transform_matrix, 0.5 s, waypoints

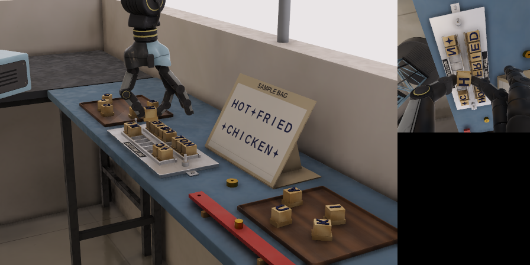R 476 -214 106, 3 -2 -100, 70 -72 4, 24, tips 0 -25 175, 30 97 176, 0 23 177, -30 95 176. Camera -701 -1039 535, 82 47 -33, 50 -87 0
matrix: 0.716 0.697 0.026 0.476 0.698 -0.716 -0.025 -0.214 0.002 0.036 -0.999 0.106; gripper: 0.024; thumb: 0.000 -0.025 0.175; index: 0.030 0.097 0.176; middle: 0.000 0.023 0.177; ring: -0.030 0.095 0.176

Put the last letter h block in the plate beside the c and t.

matrix: 0.540 0.841 0.023 0.423 0.841 -0.540 -0.022 -0.265 -0.006 0.032 -0.999 0.090; gripper: 0.010; thumb: 0.000 -0.013 0.172; middle: 0.000 0.006 0.172
